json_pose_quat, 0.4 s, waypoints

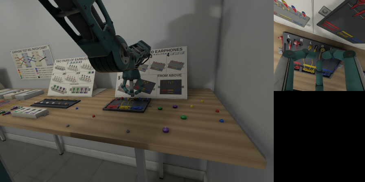R 306 447 37, -2 2 -100, 71 -71 -3, 19, tips 0 -18 137, 15 9 136, -15 9 136. Base. Camera 195 -172 255, 20 93 -30, 97 -24 -10
{"arm": {"position": [0.306, 0.447, 0.037], "rotation": [0.013, -0.924, -0.382, 0.007], "gripper": 0.019, "thumb": [0.000, -0.018, 0.137], "index": [0.015, 0.009, 0.136], "middle": [-0.015, 0.009, 0.136]}, "base": [0.000, 0.000, 0.000]}

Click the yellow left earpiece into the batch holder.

{"arm": {"position": [0.317, 0.454, 0.014], "rotation": [0.026, -0.882, -0.470, 0.013], "index": [0.015, 0.009, 0.137]}}
